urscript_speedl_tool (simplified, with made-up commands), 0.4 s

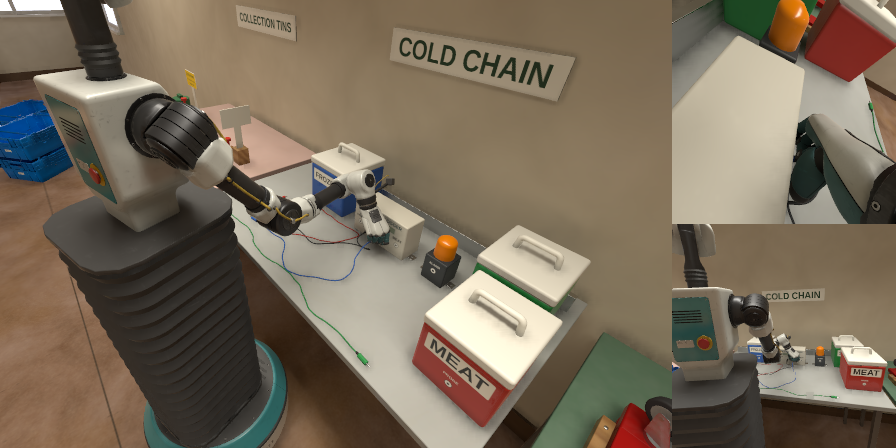R 174 728 891, 5 97 22, 47 17 -87, 0, tips 14 35 106, 19 56 108, 7 45 62, -10 43 55, -22 42 51. Base. Camera 771, 2 60 80, 100 -4 0

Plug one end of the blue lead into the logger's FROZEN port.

speedl(in_tool([0.022, -0.005, 0.003, -0.01, 0.00, 0.04]), a=5)
rq_move(254)
set_thumb([0.000, 0.000, 0.000])
set_index([0.000, 0.000, 0.000])
set_middle([0.000, 0.000, 0.000])
set_ring([0.000, 0.000, 0.000])
set_little([0.000, 0.000, 0.000])
set_base([0.000, 0.000, 0.000])
